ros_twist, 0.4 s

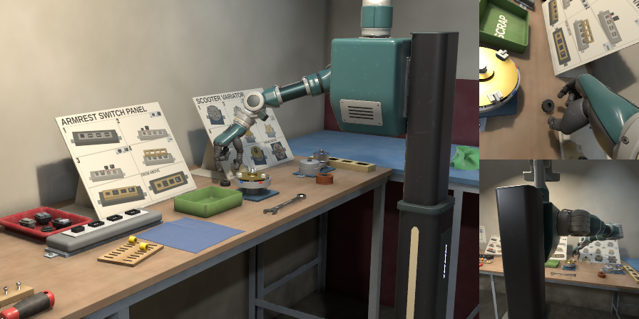R 606 -154 59, -3 -1 -100, 51 86 -2, 28, tips 15 17 124, 15 77 125, 7 43 75, -10 40 66, -22 39 60. Base. Camera -605 1492 515, 57 -80 -21, -82 -58 0

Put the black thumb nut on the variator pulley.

twist: {linear: {x: -0.002, y: 0.000, z: -0.011}, angular: {x: 0.00, y: 0.00, z: 0.00}}
gripper: {position: 0.028}
thumb: {thumb_x: 0.000, thumb_y: 0.000, thumb_z: 0.000}
index: {index_x: 0.000, index_y: 0.000, index_z: 0.000}
middle: {middle_x: 0.000, middle_y: 0.000, middle_z: 0.000}
ring: {ring_x: 0.000, ring_y: 0.000, ring_z: 0.000}
little: {little_x: 0.000, little_y: 0.000, little_z: 0.000}
cmd_vel: {linear: {x: 0.000, y: 0.000}, angular: {z: 0.000}}
